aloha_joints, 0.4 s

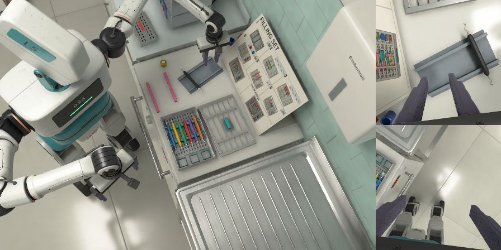R joints 128 24 -99 87 -56 98 -117, 430 -92 346, 0 0 -100, 0 -100 0, 128. L joints 79 112 -90 106 94 -76 -34, 258 578 76, 5 -4 -100, -46 -89 1, 42. Torso joints 398. Base. Camera 746 -164 1576, -22 28 -93, 73 68 3
[1.370, 1.956, -1.567, 1.847, 1.640, -1.326, -0.598, 0.33, 2.234, 0.414, -1.734, 1.521, -0.973, 1.715, -2.041, 1.00, 0.398, 0.000, 0.000, 0.000]

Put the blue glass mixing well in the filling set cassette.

[1.360, 1.956, -1.587, 1.493, 1.741, -1.326, -0.959, 0.33, 2.233, 0.414, -1.735, 1.522, -0.974, 1.713, -2.040, 1.00, 0.398, 0.000, 0.000, 0.000]
